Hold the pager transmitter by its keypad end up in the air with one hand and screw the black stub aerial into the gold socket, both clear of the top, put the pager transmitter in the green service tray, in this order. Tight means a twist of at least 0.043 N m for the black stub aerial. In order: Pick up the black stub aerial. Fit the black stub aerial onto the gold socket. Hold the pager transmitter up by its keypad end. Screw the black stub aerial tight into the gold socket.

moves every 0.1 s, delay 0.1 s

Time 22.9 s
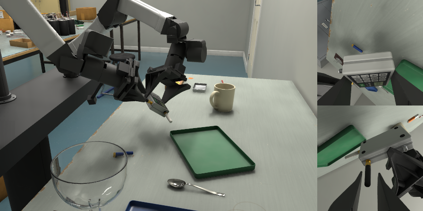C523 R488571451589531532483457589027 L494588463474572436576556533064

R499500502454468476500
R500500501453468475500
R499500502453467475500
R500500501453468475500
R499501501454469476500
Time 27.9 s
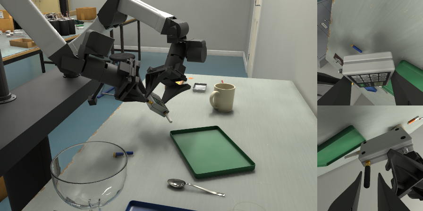C523 R488572452589531533482458589027 L494588463474573437575556534064

R499499501454468476500
R499500500453468476500
R499501502453468476500
R500500501453468476500
R500500500454468476500
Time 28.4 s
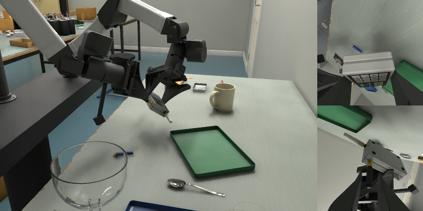C523 R488572452578531554438539568027 L494588463474573437575556534064

R499500501453468476500
R499501501454468476500
R499501500454468476500
R499501501453468476500
R499501500453468476500
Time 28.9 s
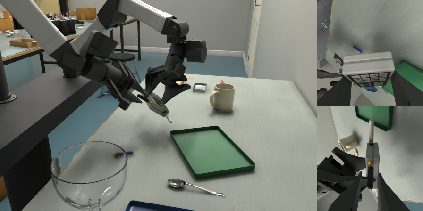C523 R487572453563548562450585485027 L494588463474573437575556534064

R500501499456470478480
R499501500471479485500
R500500500490493495500
R500498500514510507500
R501497500532523516500
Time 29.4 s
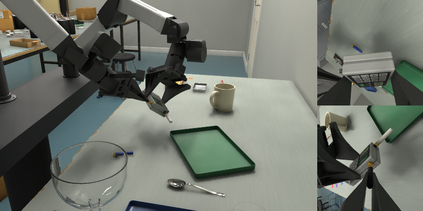C523 R487573453558558558472580447008 L494588463474573437575556534064

R501497500543530522497
R502497499546532523500
R502497501547532523500
R502497501547532523500
R502497500548532523500
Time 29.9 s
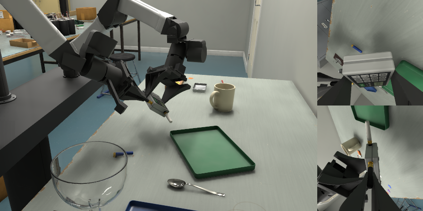C523 R487572452570539560435570530008 L494588463474573437575556534064

R502497500548532523500
R501497501548532523500
R501497501547532523500
R502497500547532523500
R502497499547532522500
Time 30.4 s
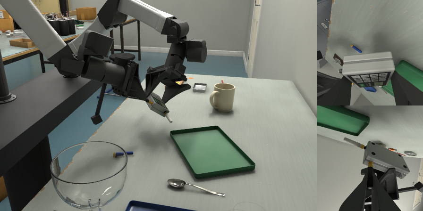C523 R487573452585530544455497589008 L494588463474573437575556534064

R502497500548533522500
R502497500548533522500
R502497499547533523500
R502497499547533523500
R502497500547533522500
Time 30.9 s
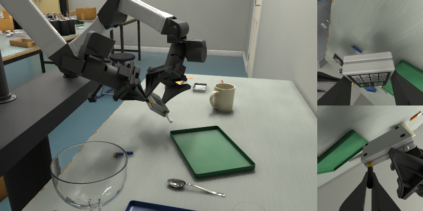C523 R487573452588541522517427566008 L494588463474573437575556534064

R502497499546533522500
R502497499546533522500
R501497500544531521500
R502497499529522513500
R502496499514511505500
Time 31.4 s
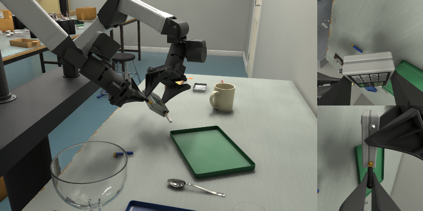C523 R487574452579560515561421491008 L494588463474573436575556534064

R503496499
hold
R503496500501501499519
R503496500501501498500
R502496500497498497500
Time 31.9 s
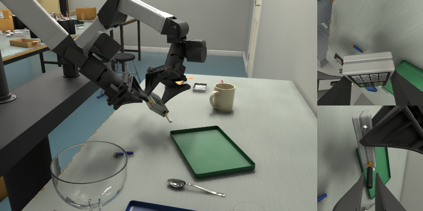C523 R487573452579560515562422487027 L494588463474573436575557534064

R502497499483488490500
R501498501467477482500
R501498501457471477500
R501498500454469476500
R501499500454469476500
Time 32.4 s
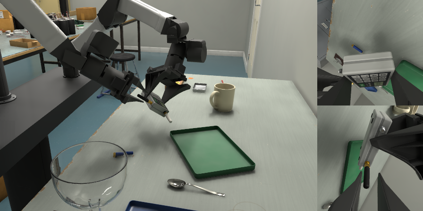C523 R488572452588545518533418546027 L494588463474573436575557534064

R500499501454468476500
R500500501454468476500
R499499502453468476500
R499500502453468476500
R500500500454469477500
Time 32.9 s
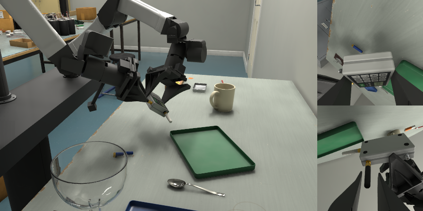C523 R488572452588529537470473592027 L494588463474573436575557534064

R499500502454468476500
R499500502453468476500
R500500501454468476500
R500501500454468476500
R499500501454468476500
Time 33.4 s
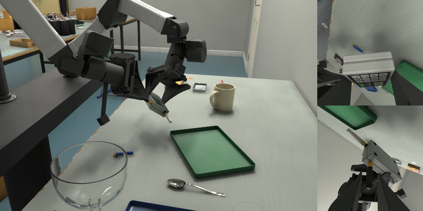C523 R488572452575533557435553554027 L494588463474573436575557534064

R499500501453468476500
R499500500453468476500
R499501500454468476500
R499501500453468476500
R499502500456470478481
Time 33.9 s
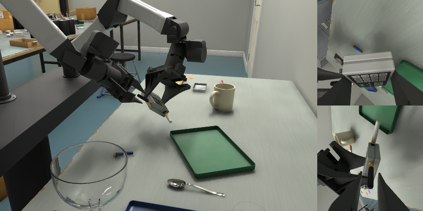C523 R487572453560553560459585467027 L494588463474573436575557534064

R500501499471480485500
R500500499490493495500
R500498501514509507497
R500498501532522517500
R501498500544530522500
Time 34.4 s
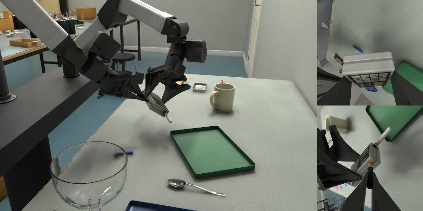C523 R487573453559555559463584460008 L494588463474573436575557534064

R501498500546532523500
R501497501547532523500
R502497501547531523500
R502497501547531523500
R501497502547531523500
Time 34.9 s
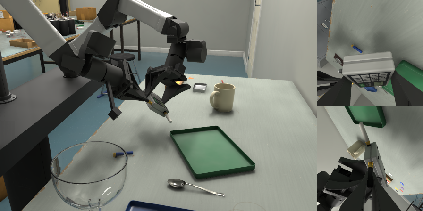C523 R487572452573536558434559547008 L494588463474573437575556534064

R501497501547532523500
R502497500548533523500
R502497500547532522500
R502497500548533522500
R502497499548533522500
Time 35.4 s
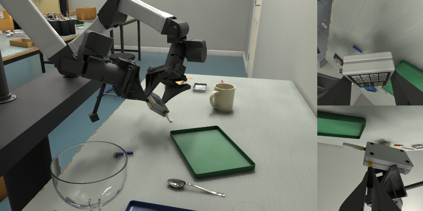C523 R487573452587531539466480592008 L494588463474573437575556534064

R502497499547533522500
R502497500547532522500
R502497499547533522500
R502497499547533522500
R502497499547533522500
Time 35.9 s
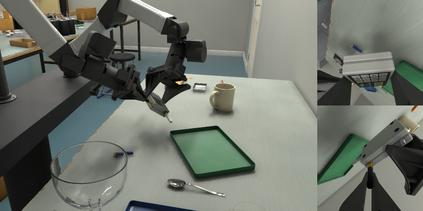C523 R487573452587545519530420552008 L494588463474573437575556534064

R502497500547533522500
R502497499544531521519
R502496499529522514500
R502496500510508503500
R502497499486491491500
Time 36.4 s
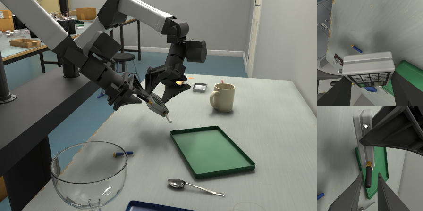C523 R488573451579559514561421489027 L494588463474573437575556534064

R501497500468477483500
R501498501457470478500
R500499502454468476500
R501499500453468476500
R501499500453468476500
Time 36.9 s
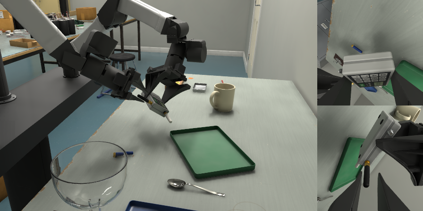C523 R488572452589541521521424561027 L494588463474573437575556534064

R500499501454468476500
R499499502454468476500
R499499502454469476500
R500500501454468476500
R500501501453468476500
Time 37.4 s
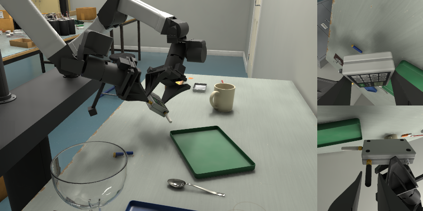C523 R488572452586529541460490591027 L494588463474573437575556534064

R499501502454468476500
R500500500453468476500
R499501501453467476500
R499501501453467476500
R499501501454468476500
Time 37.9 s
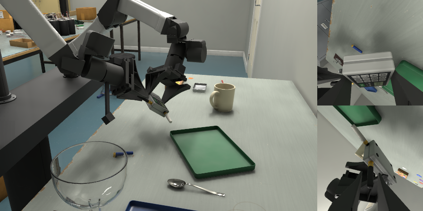C523 R487572453571536560435565538027 L494588463474573437575556534064

R499500500453468476500
R499500499453468476500
R499501500453468476500
R499501500456469477500
R500500499471479485500
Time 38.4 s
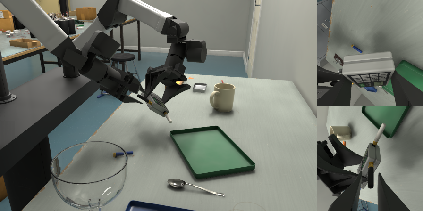C523 R487573452558557558469582451027 L494588463474573437575556534064

R500500500486490493500
hold
hold
R500500500501501500481
R500500500504503502500
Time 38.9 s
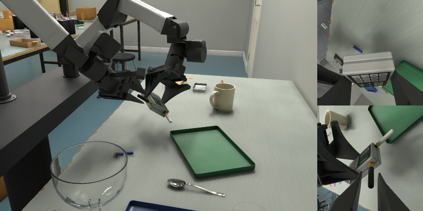C523 R487573453557560556479577440014 L494588463474573437575556534064

R501499499518513509500
R501498501533523516497
R501498501543530522500
R502497500547532523500
R501497501547532523500
